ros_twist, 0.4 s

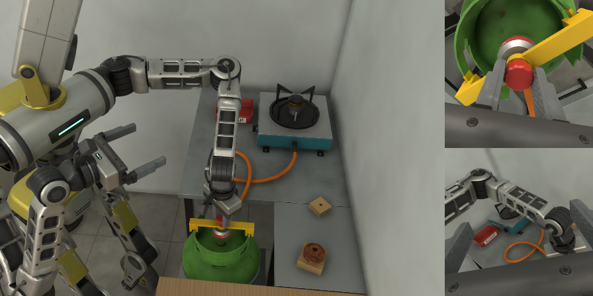R 327 30 430, 27 96 -7, 96 -28 -10, 110. L 433 177 81, 0 0 -100, -96 29 0, 30. Base. Camera 819 -405 1017, -41 61 -68, 83 56 1

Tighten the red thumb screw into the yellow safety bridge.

right_twist: {linear: {x: 0.000, y: 0.000, z: 0.000}, angular: {x: 0.00, y: 0.00, z: 0.00}}
right_gripper: {position: 0.110}
left_twist: {linear: {x: 0.001, y: 0.001, z: 0.000}, angular: {x: -0.01, y: 0.00, z: -2.10}}
left_gripper: {position: 0.026}
cmd_vel: {linear: {x: 0.000, y: 0.000}, angular: {z: 0.000}}
